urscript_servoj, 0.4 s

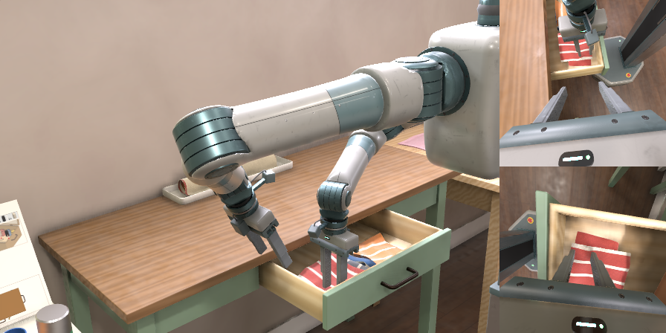R joints 61 -9 -115 92 60 -74 23, 339 167 777, 0 -1 -100, 100 -1 0, 39. L joints 88 84 -125 125 94 -43 -61, 364 353 932, 0 -47 -88, -100 1 -1, 80. Torso joints 845. Base. Camera -589 1182 1622, 73 -59 -34, -64 -77 -4
servoj([1.0721, -0.1657, -2.0083, 1.6040, 1.0433, -1.2865, 0.3989]) # right
rq_move(177) # right
servoj([1.5302, 1.4575, -2.1732, 2.1764, 1.6456, -0.7435, -1.0628]) # left
rq_move(96) # left
set_torso([0.845])
set_base([0.000, 0.000, 0.0000])

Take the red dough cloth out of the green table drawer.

servoj([1.0618, -0.1669, -2.0138, 1.5896, 1.0347, -1.2773, 0.3936]) # right
servoj([1.5292, 1.4562, -2.1732, 2.1770, 1.6446, -0.7423, -1.0609]) # left
